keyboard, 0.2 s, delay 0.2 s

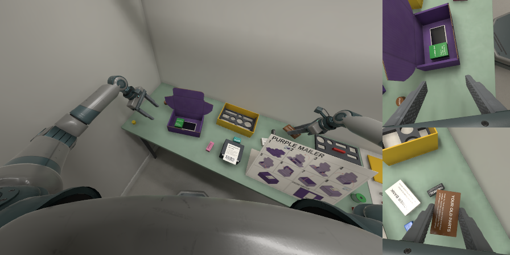R 652 701 423, -17 93 33, 86 -2 51, 53. L -239 635 525, 45 89 6, -23 17 -96, 84. Base. Head 3 57. Camera 806, 0 84 54, 100 0 0

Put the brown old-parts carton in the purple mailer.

R> a46 r6 w7 q6 x2
